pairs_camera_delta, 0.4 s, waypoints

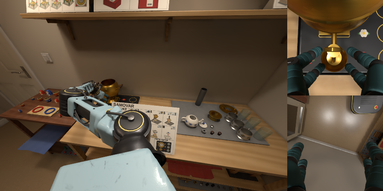R 372 495 -256, 0 81 59, -21 -57 79, 112, tips 19 -66 131, 19 66 131, -19 66 131, -19 -66 131. L -349 38 842, 6 46 89, 99 10 -12, 44, tips 18 29 131, 19 -31 131, -19 -28 131, -19 28 131. Base. Head 78 36. Camera 1456, 0 -81 -59

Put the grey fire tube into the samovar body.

R: position x=+0 y=+0 z=+0 rotation rx=+0.0 ry=+0.0 rz=+0.0 | L: position x=+13 y=-70 z=-38 rotation rx=-1.1 ry=-0.1 rz=+0.0 grip=-2 thumb thumb_x=+0 thumb_y=+0 thumb_z=+0 index index_x=+0 index_y=+2 index_z=+0 middle middle_x=+0 middle_y=-1 middle_z=+0 ring ring_x=+0 ring_y=+0 ring_z=+0 | base forward=+0 left=+0 turn_left=+0.0
